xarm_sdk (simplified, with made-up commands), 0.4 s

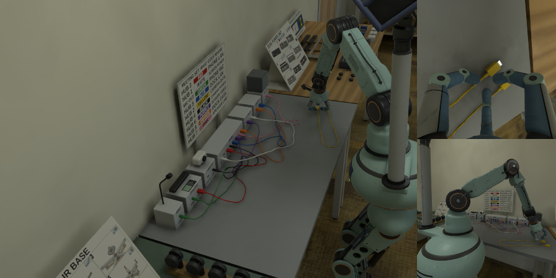R 337 -488 824, 10 -39 -92, -73 -65 20, 25, tips 0 -21 133, 18 10 133, -17 10 132. Base. Camera -65 1486 1977, 40 -73 -55, -90 -42 -9
arm.set_servo_cartesian([337.1, -488.2, 824.1, 167.8, -20.4, -44.1])
arm.set_gripper_position(149)
arm.move_thumb(0.0, -20.6, 132.6)
arm.move_index(17.8, 10.3, 132.5)
arm.move_middle(-17.3, 10.4, 132.4)
base.move(0.0, 0.0, 0.0)

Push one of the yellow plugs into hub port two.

arm.set_servo_cartesian([342.2, -500.7, 809.6, 167.4, -20.0, -44.0])
arm.move_thumb(0.0, -21.0, 132.6)
arm.move_index(18.2, 10.3, 132.4)
arm.move_middle(-17.4, 10.3, 132.1)
